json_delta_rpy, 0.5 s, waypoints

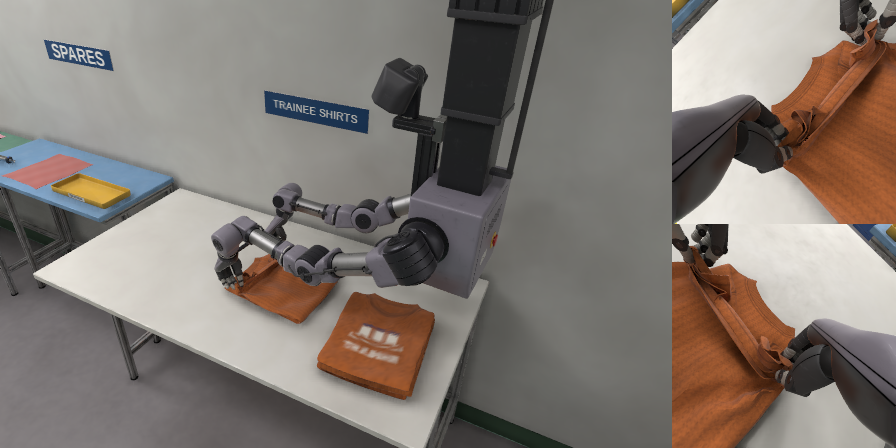R 657 -112 854, -37 0 -93, 86 37 -35, 0, tips 15 44 122, 21 59 126, 5 60 125, -11 53 122, -30 55 109. L 658 122 854, -38 0 -93, -86 37 35, 0, tips 15 -43 122, 21 -58 125, 5 -58 125, -11 -52 122, -29 -53 109. Base. Camera -250 1066 1900, 42 -73 -53, -86 -51 2

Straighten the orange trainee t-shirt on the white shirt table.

{"right": {"position": {"x": 3.4, "y": -1.0, "z": -0.5}, "rotation": {"roll": -0.5, "pitch": 5.2, "yaw": -0.8}, "thumb": {"thumb_x": 4.0, "thumb_y": 24.0, "thumb_z": -12.0}, "index": {"index_x": -1.0, "index_y": -17.2, "index_z": -7.1}, "middle": {"middle_x": 0.0, "middle_y": -8.4, "middle_z": -3.7}, "ring": {"ring_x": -0.1, "ring_y": -0.2, "ring_z": -0.1}, "little": {"little_x": -0.3, "little_y": 0.2, "little_z": 0.0}}, "left": {"position": {"x": 3.2, "y": 0.4, "z": -0.2}, "rotation": {"roll": 0.3, "pitch": 5.3, "yaw": 0.8}, "thumb": {"thumb_x": 3.6, "thumb_y": -24.2, "thumb_z": -12.2}, "index": {"index_x": -1.0, "index_y": 16.6, "index_z": -6.9}, "middle": {"middle_x": 0.0, "middle_y": 8.7, "middle_z": -4.0}, "ring": {"ring_x": -0.1, "ring_y": -0.3, "ring_z": 0.0}, "little": {"little_x": -0.2, "little_y": 0.1, "little_z": 0.0}}}
